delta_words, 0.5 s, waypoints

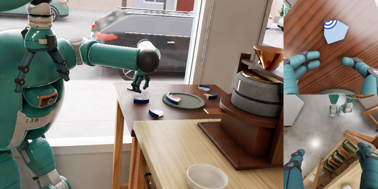R -253 266 739, 0 100 0, 57 0 82, 126, tips 0 -75 146, 12 74 147, -12 74 147. L 40 505 1363, 1 100 0, 50 -1 87, 48, tips 0 33 129, 12 -32 130, -12 -32 130. Base. Camera 513, 3 36 93, 100 -9 0

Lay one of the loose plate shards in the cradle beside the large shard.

R right 0 L left 32 up 10 away 26 ccw 2 open 1t500500500i500500500m500500499 B500500500
